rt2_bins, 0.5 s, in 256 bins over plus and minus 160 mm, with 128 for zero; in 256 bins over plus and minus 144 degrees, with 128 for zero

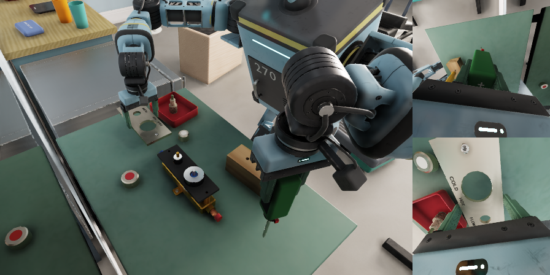R 494 -236 915, 0 -1 -100, 100 0 0, 92. L 499 327 1138, -1 0 -100, 93 -37 -1, 42. Base. Camera 767 456 1517, -45 -56 -69, -79 61 2

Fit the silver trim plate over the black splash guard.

0 130 202 178 128 128 128 68 128 128 128 128 128 128 186 128 128 128
